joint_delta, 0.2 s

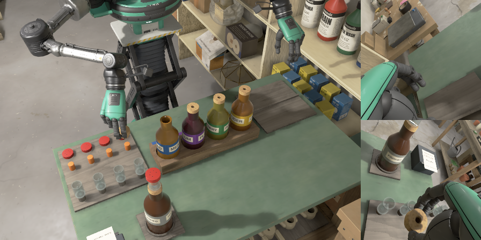R joints 76 59 -74 101 48 -81 70, 558 -299 197, 0 -1 -100, 89 -46 0, 32, tips 15 23 124, 24 71 125, 7 70 125, -10 43 56, -22 42 51. L joints 96 76 -88 107 -110 65 -140, 521 342 257, 0 -1 -100, -100 -7 0, 53, tips 15 -13 124, 24 -80 126, 7 -81 125, -10 -40 66, -22 -40 59. Torso joints 342. Base. Camera 1367 -437 1043, -65 27 -71, 41 91 -3

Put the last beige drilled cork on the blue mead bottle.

R530441516480523473453485t501512498i499494499m500495498r500500500l500500500 L500500500499500500499499t500500500i500500500m500500500r500500500l500500500 B500500500
